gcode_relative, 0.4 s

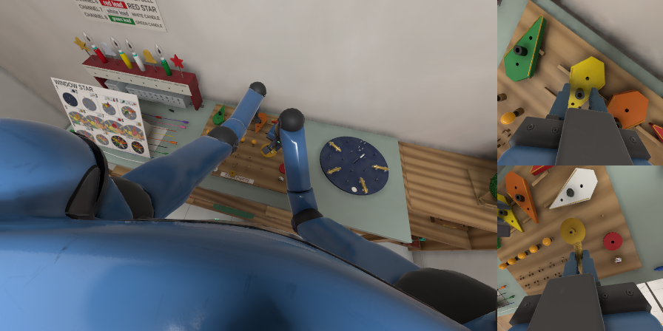R 515 15 139, 21 11 -97, -29 -94 -17, 12. L 722 213 42, 16 31 -94, 43 -88 -21, 38. Base. Camera 91 17 761, 44 12 -89, 27 -96 0

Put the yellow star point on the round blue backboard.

T1 G91 G1 X0.0 Y0.0 Z0.0 A0.0 B0.0 C0.0 S0.2
T2 G91 G1 X0.3 Y0.3 Z-0.4 A0.0 B0.0 C0.0 S0.2
